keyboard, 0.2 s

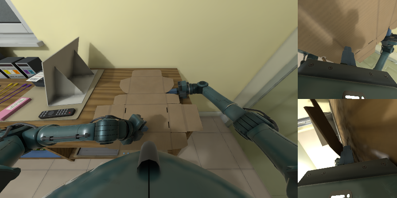R 118 427 489, -96 27 11, 27 96 -3, 0. L -18 423 228, 49 76 44, 57 -65 50, 0. Base. Head 0 45. Camera 1261, 0 71 71, 100 0 0

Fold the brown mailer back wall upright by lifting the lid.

L> d17 r9 w30 i4 q5 l3
